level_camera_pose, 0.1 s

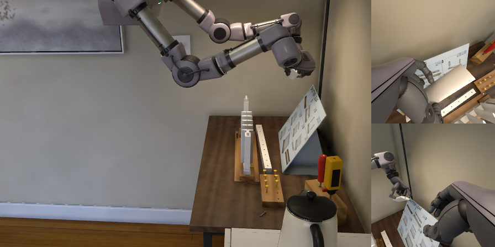R 367 390 1433, -8 72 69, 90 -24 37, 25, tips 15 27 124, 22 67 125, 5 67 125, -11 40 66, -27 38 60. L 436 490 1745, -55 77 -31, -83 -50 24, 25, tips 15 -21 108, 24 -76 110, 5 -45 63, -12 -43 55, -28 -41 51. Base. Camera 853, -1 37 93, 100 3 0
R592598608492572569590476537025t500500500i500500500m500500500r500500500l500500500 L609623686445577469417450524025t500500500i500500500m500500500r500500500l500500500 B500500500

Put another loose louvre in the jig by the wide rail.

R599597616491563577585465539028t500498500i500501500 L605620671436568464423443528009t501494499i499508497
